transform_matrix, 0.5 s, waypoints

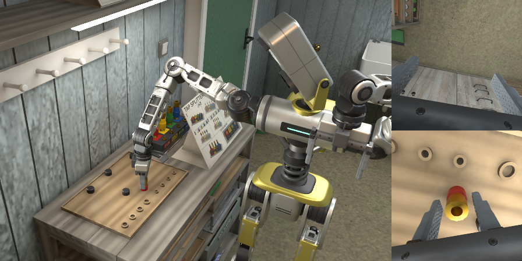R 189 -536 864, 0 0 -100, 91 41 0, 46. L 381 135 1311, 0 0 -100, 0 100 0, 110. Base. Camera 1250 156 1857, -78 -35 -51, -44 89 6
right matrix: -0.413 0.911 -0.004 0.189 0.911 0.413 0.003 -0.536 0.004 -0.002 -1.000 0.864; gripper: 0.046
left matrix: -1.000 -0.001 0.002 0.381 -0.001 1.000 -0.001 0.135 -0.002 -0.001 -1.000 1.311; gripper: 0.110
base: 0.000 0.000 0.000

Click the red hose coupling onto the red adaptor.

right matrix: -0.413 0.911 -0.003 0.190 0.911 0.413 0.001 -0.536 0.002 -0.002 -1.000 0.849
